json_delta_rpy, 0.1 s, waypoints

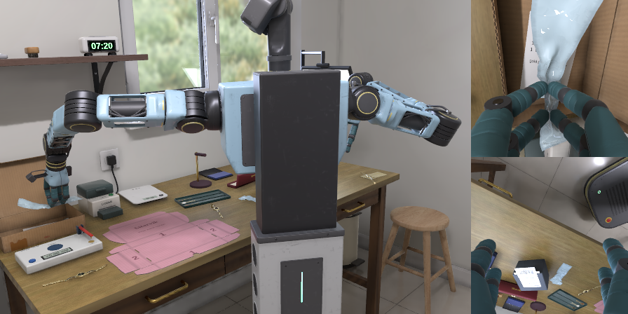R 362 -318 250, 17 14 -97, -87 49 -8, 112, tips 19 -66 131, 19 66 131, -19 66 131, -19 -66 131. L 360 696 113, 28 19 -94, 78 53 34, 0, tips 18 5 132, 19 -9 133, -19 -8 133, -19 7 133. Base. Camera -1059 274 584, 96 -13 -25, -14 -99 -3

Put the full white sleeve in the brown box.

{"right": {"position": {"x": 0.4, "y": -0.6, "z": -0.3}, "thumb": {"thumb_x": 0.0, "thumb_y": 0.1, "thumb_z": 0.1}, "index": {"index_x": 0.0, "index_y": -0.3, "index_z": 0.1}, "middle": {"middle_x": 0.0, "middle_y": -0.3, "middle_z": 0.1}, "ring": {"ring_x": 0.0, "ring_y": 0.2, "ring_z": 0.1}}, "left": {"position": {"x": -5.0, "y": 45.5, "z": -41.0}, "rotation": {"roll": 0.6, "pitch": 0.5, "yaw": -2.4}, "thumb": {"thumb_x": 0.2, "thumb_y": -20.2, "thumb_z": -10.8}, "index": {"index_x": 0.0, "index_y": 28.8, "index_z": -16.8}, "middle": {"middle_x": 0.0, "middle_y": 27.8, "middle_z": -16.9}, "ring": {"ring_x": 0.0, "ring_y": -28.8, "ring_z": -16.9}}, "base": {"forward": -0.2, "left": -0.3, "turn_left": 0.0}}
